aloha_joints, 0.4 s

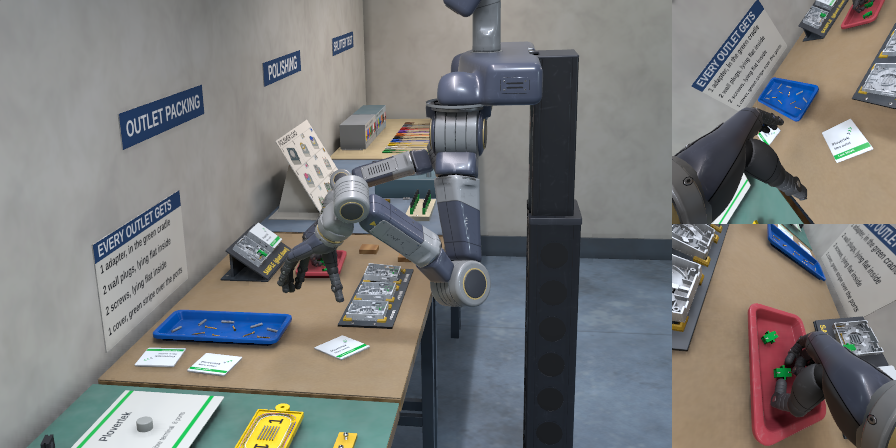R joints 68 53 -96 74 89 -54 -64, 477 -256 1, 1 0 -100, 48 88 0, 14, tips 17 27 106, 17 68 108, 6 43 74, -10 40 66, -21 39 60. L joints 87 23 -43 113 54 -107 -47, 354 359 165, 0 0 -100, -87 50 0, 96, tips 15 12 123, 21 -106 124, 4 -106 125, -13 -107 122, -28 -104 102. Torso joints 632. Base. Camera -10 1887 756, 20 -94 -28, -98 -19 -4
[1.513, 0.398, -0.752, 1.979, 0.943, -1.863, -0.812, 1.00, 0.015, 0.012, 0.123, 0.021, -0.106, 0.124, 0.004, -0.106, 0.125, -0.013, -0.107, 0.122, -0.028, -0.104, 0.102, 1.192, 0.923, -1.680, 1.291, 1.553, -0.945, -1.124, 0.15, 0.017, 0.027, 0.106, 0.017, 0.068, 0.108, 0.006, 0.043, 0.074, -0.010, 0.040, 0.066, -0.021, 0.039, 0.060, 0.632, 0.000, 0.000, 0.000]

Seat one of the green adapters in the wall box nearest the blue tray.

[1.513, 0.398, -0.752, 1.979, 0.943, -1.864, -0.811, 1.00, 0.015, 0.012, 0.123, 0.021, -0.106, 0.124, 0.004, -0.106, 0.125, -0.013, -0.107, 0.122, -0.028, -0.104, 0.102, 1.197, 0.930, -1.677, 1.305, 1.549, -0.951, -1.112, 0.10, 0.017, 0.031, 0.106, 0.018, 0.063, 0.108, 0.006, 0.044, 0.073, -0.010, 0.040, 0.065, -0.021, 0.039, 0.060, 0.632, 0.000, 0.000, 0.000]
